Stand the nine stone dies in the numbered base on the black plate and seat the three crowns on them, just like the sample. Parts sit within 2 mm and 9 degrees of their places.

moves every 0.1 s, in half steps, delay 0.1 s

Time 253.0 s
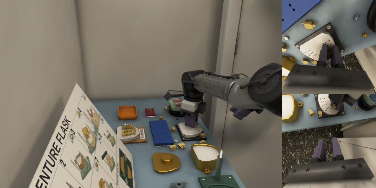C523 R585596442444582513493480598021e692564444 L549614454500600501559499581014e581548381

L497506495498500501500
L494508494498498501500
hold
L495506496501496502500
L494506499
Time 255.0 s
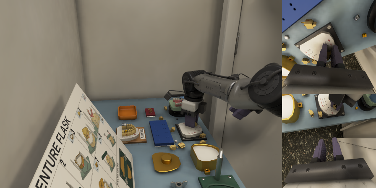C523 R585596442443581513493480598021e692564444 L549614454499600501558499581014e582548381

L505508492499504498500
L503510489499498498500
L500510488499494498500
hold
L498510489498502501500
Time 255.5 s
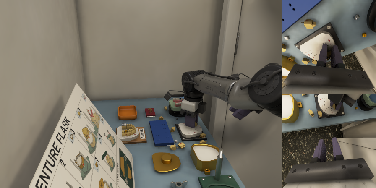C523 R585596443444581513493480598021e692564444 L549614454500600502558498581014e581548380

L498510489498506501500
L495508489
L494508490500500500500
L492508491498498501500
L490508492498498501500
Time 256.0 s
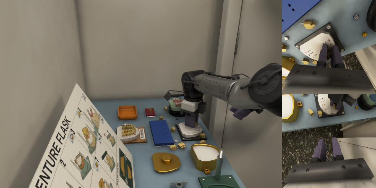C523 R585596442444582513493480598021e692564444 L549614454500600502559498580014e581548381

hold
L489508493499498503500
L488506496499496503500
L489506497501498502500
L492506498501502502500
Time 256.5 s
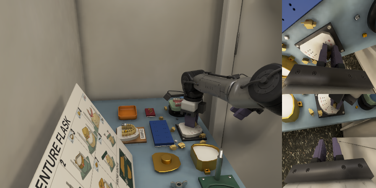C523 R585596442444582513493480598021e692564444 L549614454501600501558499582014e581548382

L494504499
L498504497
L501504497501500502500
L503504498500498500500
L503506498500496500500
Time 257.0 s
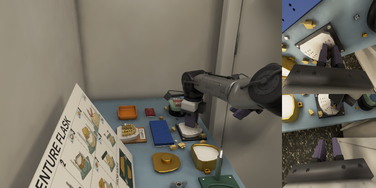C523 R585596442444582513493480598021e692564444 L549614454500600501558499581014e581548381

hold
L504506500500500500500
L504508500500502500500
L504508500500506500500
L506508499
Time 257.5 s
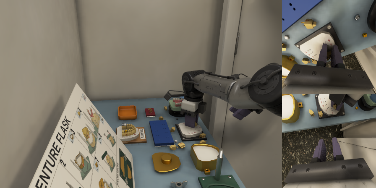C523 R585596442444581513493480598021e692564444 L549614454500600501558500581014e582548381

L506508499500498500500
L507506500500494500500
L509508499502494499500
L511508498501500497500
L512508497501506497500
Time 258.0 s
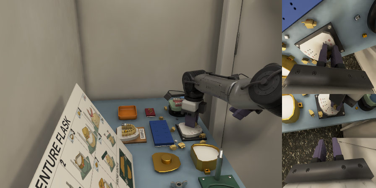C523 R584596442443581513493480598021e692564444 L549614454499600501557500582014e582548381

hold
hold
L503502498500500500500
hold
hold
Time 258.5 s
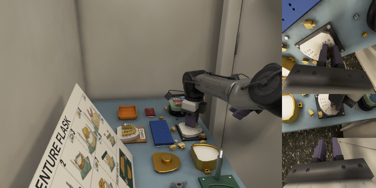C523 R585596442444581513493480598021e692564444 L549614454499600501559500581014e582548381

hold
L502500499500500500500
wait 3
L502500499500500500510
L502500499500500500506
hold
hold
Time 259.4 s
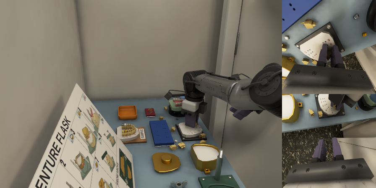C523 R585596442444581513493480598021e692564444 L549613454498600502559500581014e582549380

hold
hold
R500500500500500500506
L500480496501500494500
L499450491506500491500
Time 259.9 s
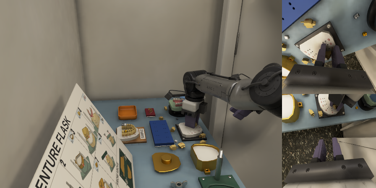C523 R585596442444582513493480598021e692564444 L550613454498600502559500581020e582549380

R478502495505494497500 L483440473520502483500
R446506489512486493500 L461450449535508473500
R418508483522472486500 L442464430546510469500
R409508479534456479500 L434470424553510467500
R414508483541444472500 L432476422553510467500
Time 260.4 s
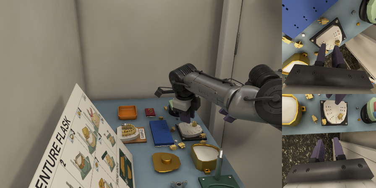C523 R573598439447584515477469592027e681567445 L541600442520594528560466573020e577550364

R422508488543440466500 L429480417552508470500
R429506488540440466500 L427482413547506473500
R435506486535438466500 L426482412538506478500
R439506489533438465500 L436484424528504485500
R443508491532438464500 L450486442516502492500
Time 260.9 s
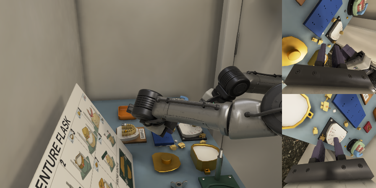C523 R555599436462590522428456554027e648569454 L525596422542569559551429548020e572546351

R444508490529436463500 L471492464507502496500
R446508489525434461500 L488498484
R449510490522434460500
R450514491521436461500
R460522492515446467500
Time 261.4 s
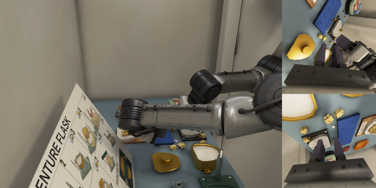C523 R538602433481594530402484486027e621561458 L517594413545562564549423541020e568542351

R472534494510464478500
R489532497504482488500
R499516498
hold
R500500500
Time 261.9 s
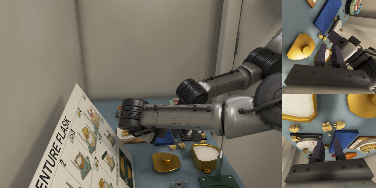C523 R533608432488594532407500463027e610554456 L517594413545563564549423541020e568542351

hold
hold
R500500500500498500481
hold
R500500500500500500500
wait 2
